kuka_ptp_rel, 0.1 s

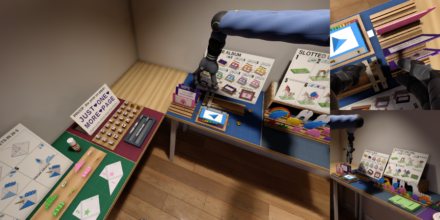R joints 96 27 -108 77 -72 12 94, 906 -158 959, -1 9 -100, 68 73 6, 56, tips 0 -47 177, 15 32 178, -15 32 178. Torso joints 775. Base. Camera 137 1 1588, 65 6 -75, 9 -100 0

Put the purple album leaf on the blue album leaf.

PTP_REL {A1 -0.20, A2 -1.54, A3 -0.06, A4 -1.63, A5 -0.37, A6 -0.19, A7 7.78}
GRIP(34.7)
SET_thumb({thumb_x 0.0, thumb_y 3.6, thumb_z 0.0})
SET_index({index_x 0.0, index_y -3.7, index_z 0.0})
SET_middle({middle_x 0.0, middle_y -3.7, middle_z 0.0})
